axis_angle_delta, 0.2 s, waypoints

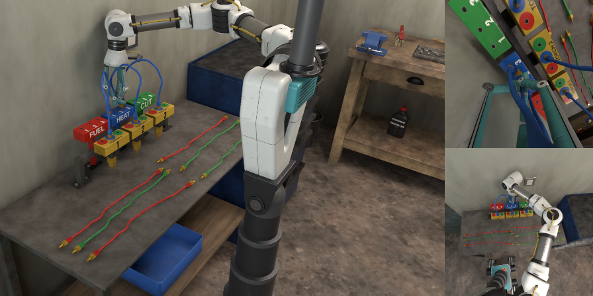R 696 -211 195, -1 11 -99, -41 90 10, 31, tips 0 14 190, -11 -21 187, 29 -1 185. Base. Camera -290 876 929, 38 -76 -53, -87 -49 8

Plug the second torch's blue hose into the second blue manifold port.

position: -0.1 0.0 -0.3; rotation: 0.42 0.89 -0.17 0.1; gripper: 1.4; thumb: 0.0 -0.8 0.6; index: 0.3 1.6 0.7; middle: -1.9 -0.4 0.9
base: 0.0 0.0 0.0
